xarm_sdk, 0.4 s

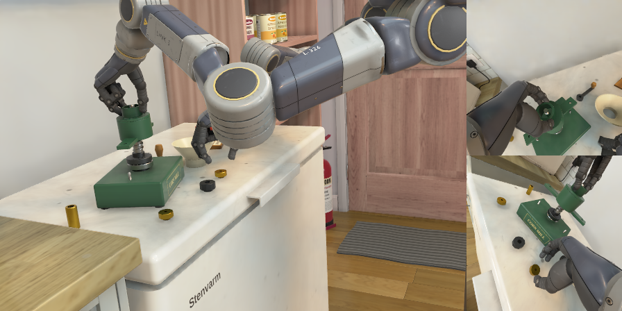R 471 -63 903, 0 0 -100, 95 33 0, 38, tips 15 20 125, 24 73 125, 6 73 125, -10 40 66, -22 39 59. L 626 27 1039, -8 -35 -93, -98 22 0, 33, tips 15 -22 124, 23 -70 125, 6 -72 125, -10 -43 56, -22 -42 51. Base. Camera 240 1001 1208, 18 -95 -27, -98 -16 -8
right.set_servo_cartesian([470.9, -63.2, 902.6, -179.8, -0.2, 109.1])
right.set_gripper_position(338)
right.move_thumb(15.4, 19.9, 124.6)
right.move_index(24.1, 72.8, 125.1)
right.move_middle(6.1, 73.2, 124.8)
right.move_ring(-9.9, 40.4, 66.0)
right.move_little(-21.7, 38.6, 59.2)
left.set_servo_cartesian([625.5, 27.0, 1038.9, 179.9, -20.8, -102.4])
left.set_gripper_position(297)
left.move_thumb(14.8, -22.3, 124.4)
left.move_index(23.4, -69.9, 125.3)
left.move_middle(6.4, -71.8, 125.4)
left.move_ring(-10.2, -42.7, 55.8)
left.move_little(-22.1, -42.3, 50.7)
base.move(0.0, 0.0, 0.0)

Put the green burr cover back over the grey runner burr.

right.set_servo_cartesian([470.6, -63.3, 902.5, -179.8, -0.2, 109.1])
right.set_gripper_position(337)
right.move_thumb(15.5, 20.4, 124.6)
right.move_middle(6.0, 72.5, 124.7)
right.move_ring(-9.9, 40.4, 65.5)
right.move_little(-21.3, 38.9, 58.5)
left.set_servo_cartesian([625.2, 26.6, 1002.9, 180.0, -20.8, -102.4])
left.set_gripper_position(168)
left.move_thumb(17.5, -44.3, 118.4)
left.move_index(22.7, -59.2, 123.3)
left.move_middle(6.2, -61.2, 122.1)
left.move_ring(-10.3, -42.9, 55.6)
left.move_little(-21.7, -42.3, 50.6)
base.move(-0.1, 0.0, 0.0)
